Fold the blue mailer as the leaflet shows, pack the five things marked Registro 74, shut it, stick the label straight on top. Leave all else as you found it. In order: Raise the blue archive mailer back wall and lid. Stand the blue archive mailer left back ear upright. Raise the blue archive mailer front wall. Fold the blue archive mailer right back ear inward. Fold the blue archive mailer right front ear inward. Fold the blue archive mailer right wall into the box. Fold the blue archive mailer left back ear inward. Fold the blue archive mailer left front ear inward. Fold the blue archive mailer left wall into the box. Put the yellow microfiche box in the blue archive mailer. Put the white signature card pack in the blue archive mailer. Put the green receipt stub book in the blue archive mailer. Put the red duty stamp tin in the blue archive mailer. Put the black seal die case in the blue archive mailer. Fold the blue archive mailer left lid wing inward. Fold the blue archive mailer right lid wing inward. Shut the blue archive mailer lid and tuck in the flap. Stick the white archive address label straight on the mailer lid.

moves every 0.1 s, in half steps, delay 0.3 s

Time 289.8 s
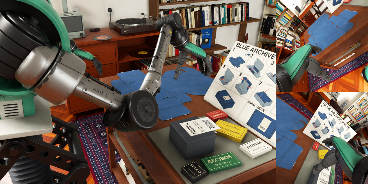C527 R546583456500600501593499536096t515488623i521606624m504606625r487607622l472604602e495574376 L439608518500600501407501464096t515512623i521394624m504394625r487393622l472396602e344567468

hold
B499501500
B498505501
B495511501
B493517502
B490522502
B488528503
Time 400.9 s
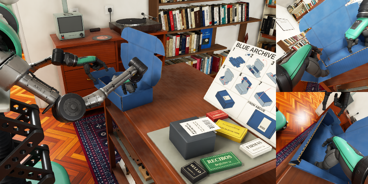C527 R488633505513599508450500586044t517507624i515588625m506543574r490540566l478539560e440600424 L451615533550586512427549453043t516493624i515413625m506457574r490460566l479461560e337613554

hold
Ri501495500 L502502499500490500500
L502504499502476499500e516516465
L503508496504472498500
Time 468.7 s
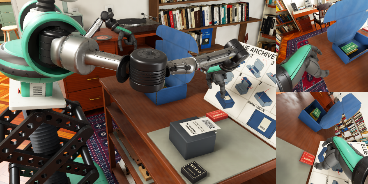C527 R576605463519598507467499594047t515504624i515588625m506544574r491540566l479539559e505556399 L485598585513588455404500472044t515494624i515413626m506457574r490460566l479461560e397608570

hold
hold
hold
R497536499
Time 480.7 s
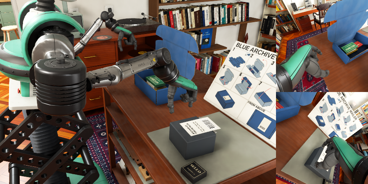C527 R536605431504600493587500549043t515507624i515587625m506544574r490541566l478539559e459547357 L485598585513588455404500472044t515494624i515413626m506457574r490460566l479461560e397608570

R507498385504496503500e453506496
R507500385504496503500e463506498
R506502387504496503500
R506498421
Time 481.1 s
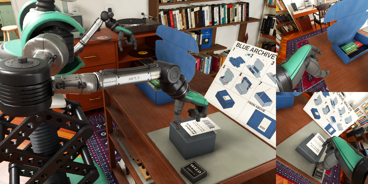C527 R537605407502600497586500551043t515507624i515587625m506544574r490541566l478539559e444545354 L485598585513588455404500472044t515494624i515413626m506457574r490460566l479461560e397607570

R502498463
hold
R501500502500500500500
hold
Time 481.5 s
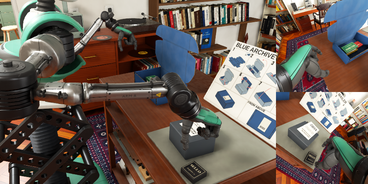C527 R539605386500600500585500553043t515507624i515587625m506544574r490541566l478539559e438546354 L485598585513588455404500472044t515494624i515413626m506457574r490460566l479461560e397608570

R500500500
Re500508500
Re496528500
Re498544501
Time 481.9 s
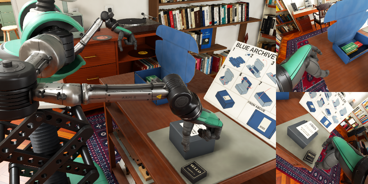C527 R539605385500600500585500553043t515507624i515587625m506544574r490541566l478539559e438546354 L485598585513588455404500472044t515494624i515413626m506457574r490460566l479461560e397608570

Re499552503
R500500500e500556504
Re502558508 Le500504500
Re501560511
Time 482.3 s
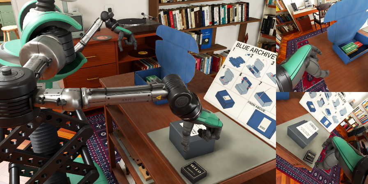C527 R539605385500600500585500553043t515507624i515587625m506544574r490541566l478539559e437551354 L485598585513588455404500472044t515494624i515413626m506457574r490460566l479461560e397608570

Re504560513
R498500501e505558515
Re509558518
Re511560521
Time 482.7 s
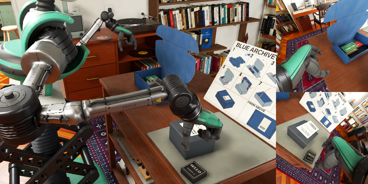C527 R539605385501600500585500553043t515507624i515587625m506544574r490541566l478539559e438566356 L485598585513588455404500472044t515494624i515413626m506457574r490460566l479461560e397607570

R501500502e515562526
R501500502501500502500e517562530
Re521560532
Re522560536
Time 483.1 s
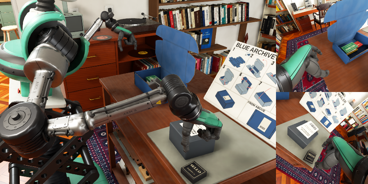C527 R539605385501600500585500553043t515507624i515587625m506544574r490541566l478539559e439575359 L485598585513588455404500472044t515494624i515413626m506457574r490460566l479461560e397608570

Re525560541
Re526554543
R499500503500498500500e521540534
Re511520517
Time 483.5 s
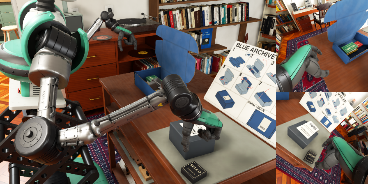C527 R539605385500600500585500553043t515507624i515587625m506544574r490541566l478539559e442587365 L485598585513588455404500472044t515494624i515413626m506457574r490460566l479461560e397608570

hold
hold
hold
R496536502e474490488
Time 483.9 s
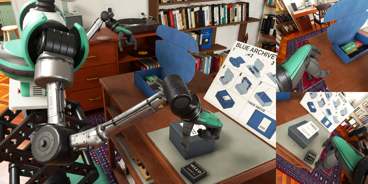C527 R539605385500600500584500554043t515507624i515587625m506544574r490541566l478539559e446596372 L485598585513588455404500472044t515494624i515413626m506457574r490460566l479461560e397608570

R493572504e452478479
R491594504e445474476
R493588504e456474479
R495576503e471476483
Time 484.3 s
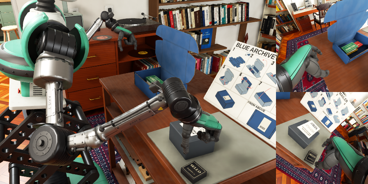C527 R539609385500600500584500554043t515507624i515587625m506544574r490541566l478539559e445595371 L485598585513588455404500472044t515494624i515413626m506457574r490460566l479461560e397608570

R498558501e481476485
R499544498e490476485
R499536498e495476485
R499520498e497484490
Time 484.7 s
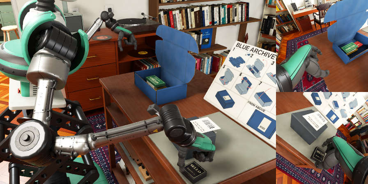C527 R538626386500600500584500554043t515507624i515587625m506544574r490541566l478539559e436590367 L485598585513588455404500472044t515494624i515413626m506457574r490460566l479461560e397608570

R498508501
hold
Rt500504500i501497500
Rt500506500i501495500
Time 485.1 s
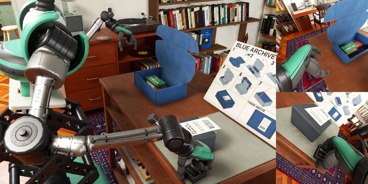C527 R538632386500600500584500554043t515507624i515587625m506544574r490541566l478539559e435585364 L485598585513588455404500472044t515494624i515413626m506457574r490460566l479461560e397607570

Rt500506500
Rt500504500i500495500
Rt500503500i500495500
Rt500503500i500495500
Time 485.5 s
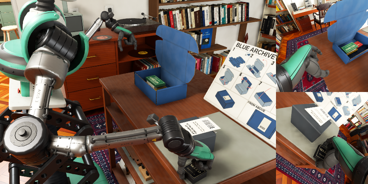C527 R538632386500600500584500554039t515511624i515586625m506544574r490541566l478539559e435585364 L485598585513588455404500472044t515494624i515413626m506457574r490460566l479461560e397607570

Rt500503500i501495500
Rt500503500i501495500
Rt500499500
Rt500503500i500495500
Rt501513498i501485499m500500497r500500498l501500498
Rt501523496i502475497r500500497
Rt502525495i503473496m500500497l501500497
Rt501525495i503472495m500500497r500500497l501500497
Rt501525494i503472494m500500497r500500497
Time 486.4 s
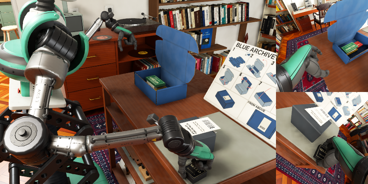C527 R538632386500600500584499554031t515517624i515582625m506544573r490541565l479539559e435585364 L485598585513588455404500472044t515494624i515413626m506457574r490460566l479461560e397607570

Rm500500497l500500498
R500502500498500501500m500500497r500500497l500500498
hold
Rm500500497r500501497l500501498
